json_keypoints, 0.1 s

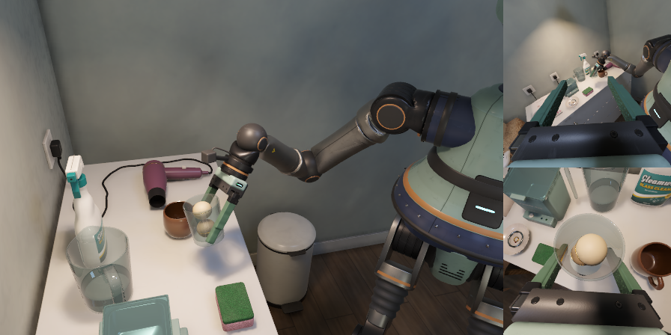R 411 -519 120, 61 -16 -77, -48 -85 -20, 75. L 326 69 426, 15 -98 -14, -98 -12 -16, 80. Camera 963 -95 729, -74 -41 -54, -50 86 3
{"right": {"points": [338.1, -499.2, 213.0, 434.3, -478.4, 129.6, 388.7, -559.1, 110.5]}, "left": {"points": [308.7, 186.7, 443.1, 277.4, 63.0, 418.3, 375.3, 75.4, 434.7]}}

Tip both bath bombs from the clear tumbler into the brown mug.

{"right": {"points": [336.8, -507.2, 217.8, 433.5, -490.1, 137.1, 386.9, -554.9, 111.2]}, "left": {"points": [308.5, 187.0, 443.1, 277.2, 63.3, 418.3, 375.1, 75.6, 434.7]}}
